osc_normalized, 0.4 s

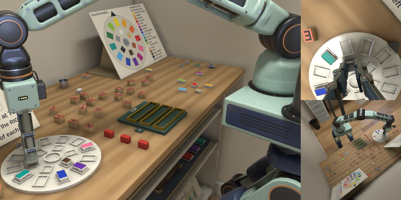R 369 558 44, -1 1 -100, 95 -32 -1, 16. Base. Camera -229 817 435, 61 -69 -40, -75 -66 0

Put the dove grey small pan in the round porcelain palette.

[-0.001, 0.002, -0.032, 0.000, 0.000, 0.000, 0.85, 0.000, 0.000, 0.000]
